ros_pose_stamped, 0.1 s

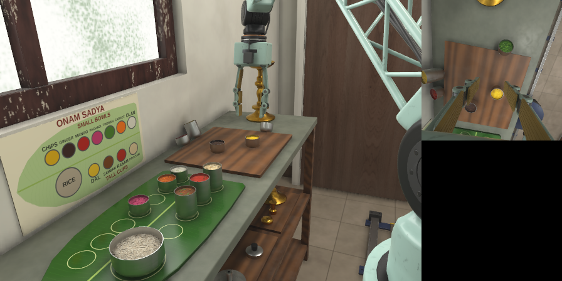R 580 -685 124, 1 15 -99, -100 -5 -2, 74. Base. Camera 147 457 456, 44 -83 -34, -89 -45 -5
pose: {position: {x: 0.5796, y: -0.6847, z: 0.1242}, orientation: {x: -0.723, y: 0.687, z: 0.048, w: 0.056}}
gripper: {position: 0.0737}
base: {forward: 0.0000, left: 0.0000, turn_left: 0.000}

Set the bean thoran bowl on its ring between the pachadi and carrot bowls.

pose: {position: {x: 0.5674, y: -0.7418, z: 0.1203}, orientation: {x: -0.714, y: 0.696, z: 0.047, w: 0.056}}
base: {forward: 0.0000, left: 0.0001, turn_left: 0.000}
